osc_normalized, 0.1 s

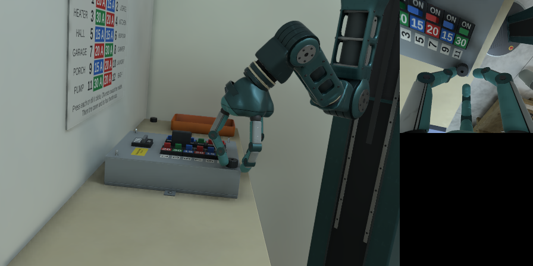R 372 -16 79, 2 0 -100, -66 75 -2, 35, tips 0 -29 154, 20 12 152, -21 12 153. Base. Camera 902 512 300, -61 -76 -23, -79 61 10

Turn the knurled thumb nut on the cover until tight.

[0.007, -0.042, 0.001, 0.000, 0.000, 0.000, 0.56, 0.000, 0.000, 0.000, 0.000, 0.000, 0.000, 0.000, 0.000, 0.000, 0.000, 0.000, 0.000]
